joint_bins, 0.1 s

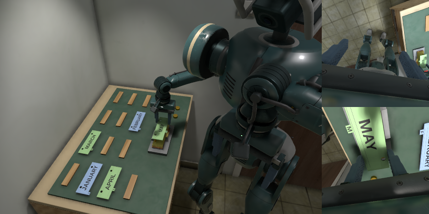R joints -56 7 38 138 35 -90 -49, 89 -383 93, 0 1 -100, 52 -86 -1, 49. L joints 110 35 -83 118 113 -98 86, 339 98 438, 0 0 -100, 0 -100 0, 110. Torso joints 487. Base. Camera 678 199 862, -54 -55 -64, -70 71 -2

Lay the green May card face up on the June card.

129 129 126 127 127 128 128 99 128 128 128 128 128 128 128 255 128 128 128 128
